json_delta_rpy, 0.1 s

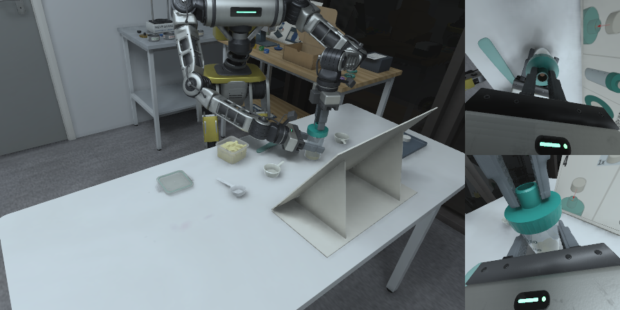R 501 174 51, 19 95 -26, 98 -19 0, 54. L 499 164 127, 0 0 -100, 100 -8 0, 23. Base. Camera 1346 -330 602, -81 20 -55, 21 98 4

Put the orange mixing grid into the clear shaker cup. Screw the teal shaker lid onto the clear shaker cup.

{"right": {"grip": 0.44}, "left": {"position": {"x": 0.4, "y": 0.1, "z": -0.2}, "rotation": {"roll": 0.0, "pitch": 0.2, "yaw": -11.3}, "grip": 0.00}}
